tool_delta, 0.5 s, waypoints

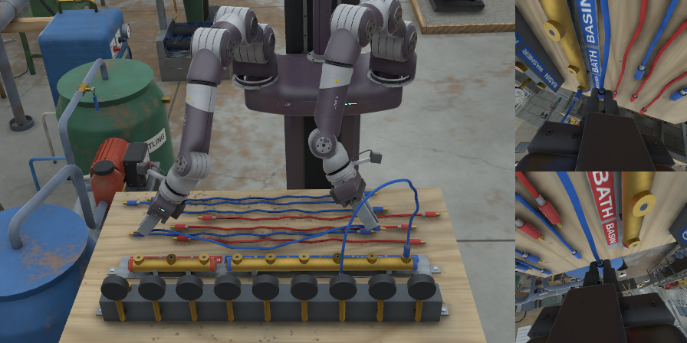R -326 1004 1237, -60 80 2, -14 -8 -99, 13. L 214 1002 1218, 48 81 -34, 25 24 94, 13. Base. Camera 1084, -3 57 82, 100 5 0

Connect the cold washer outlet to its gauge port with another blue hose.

R513500408508553524488 L432480469489521440487 B500500500
